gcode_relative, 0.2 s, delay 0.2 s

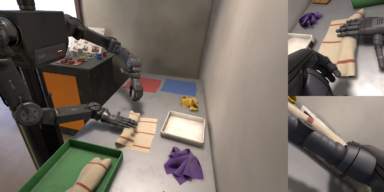R 491 0 796, 52 -1 -86, 86 0 52, 81, tips 102 1 27, 22 119 83, 4 129 86, -15 120 84, -32 106 69. L 478 163 912, -26 0 -97, -69 70 19, 33, tips 13 -16 104, 18 -62 105, 3 -62 105, -11 -62 102, -23 -64 91. Base. Camera 755 -643 1383, -22 85 -48, 97 26 3

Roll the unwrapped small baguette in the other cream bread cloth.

T1 G91 G1 X7.5 Y0.3 Z0.0 A0.1 B1.1 C0.0 S80.6
T1 M100 (little) -0.5 0.8 -1.4
